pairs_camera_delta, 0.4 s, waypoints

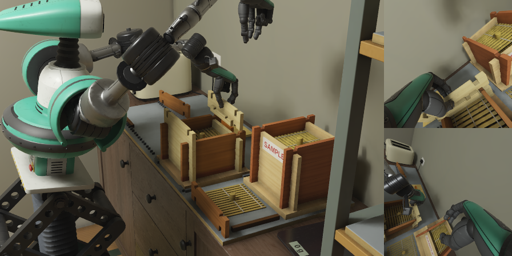R 154 -246 1393, 0 91 42, 49 -36 79, 31, tips 15 24 124, 24 70 125, 6 69 125, -10 40 66, -21 39 59. L 106 -78 1668, 0 91 41, -92 16 -37, 7, tips 14 -35 124, 22 -57 124, 4 -57 125, -10 -40 60, -20 -39 54. Base. Camera 842, 0 -91 -41

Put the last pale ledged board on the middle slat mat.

R: position x=-1 y=-1 z=+1 rotation rx=-0.3 ry=+0.1 rz=+0.1 grip=+1 thumb thumb_x=+0 thumb_y=+0 thumb_z=+0 index index_x=+0 index_y=-1 index_z=+0 middle middle_x=+0 middle_y=+0 middle_z=+0 ring ring_x=+0 ring_y=+0 ring_z=-1 little little_x=+0 little_y=+0 little_z=+0 | L: position x=+0 y=+8 z=+4 rotation rx=-0.1 ry=+0.3 rz=-0.1 grip=-7 thumb thumb_x=+2 thumb_y=-13 thumb_z=-4 index index_x=+0 index_y=+6 index_z=-1 middle middle_x=+0 middle_y=+5 middle_z=-2 ring ring_x=+0 ring_y=+0 ring_z=+0 little little_x=+1 little_y=+0 little_z=+0 | base forward=+0 left=+0 turn_left=+0.0
